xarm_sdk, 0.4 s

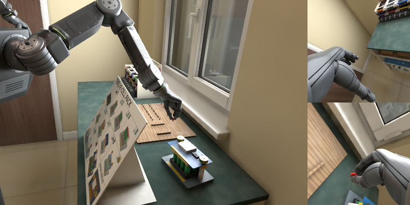R 309 -622 121, -20 -18 -96, 61 -79 2, 1, tips 13 32 104, 20 46 105, 6 45 106, -9 35 47, -18 35 43. L 446 228 348, 0 0 -100, -100 0 0, 81, tips 13 10 103, 18 -89 104, 3 -90 105, -11 -90 102, -24 -88 86. Base. Camera -478 -746 500, 90 24 -38, 28 -96 6
right.set_servo_cartesian([308.8, -622.3, 120.5, 178.9, 15.9, 37.6])
right.set_gripper_position(8)
right.move_thumb(13.0, 32.0, 104.2)
right.move_index(19.6, 45.8, 105.4)
right.move_middle(6.0, 44.9, 105.7)
right.move_ring(-8.7, 35.1, 47.2)
right.move_little(-18.1, 34.6, 43.0)
left.set_servo_cartesian([446.4, 228.4, 347.6, 179.9, 0.0, -90.0])
left.set_gripper_position(850)
left.move_thumb(12.6, 10.4, 103.3)
left.move_index(17.8, -89.1, 104.2)
left.move_middle(3.4, -89.6, 105.2)
left.move_ring(-10.6, -90.1, 102.1)
left.move_little(-23.7, -87.9, 85.7)
base.move(0.0, 0.0, 0.0)

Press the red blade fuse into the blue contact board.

right.set_servo_cartesian([217.0, -685.9, 138.6, 177.8, 13.1, 41.2])
right.set_gripper_position(0)
right.move_thumb(13.9, 43.8, 100.1)
right.move_index(19.2, 40.6, 103.1)
right.move_middle(4.9, 39.0, 102.2)
right.move_ring(-8.9, 35.3, 46.9)
right.move_little(-17.6, 33.8, 43.6)
left.set_servo_cartesian([446.2, 228.0, 347.9, 179.9, -0.1, -90.0])
base.move(0.0, -0.1, 0.0)
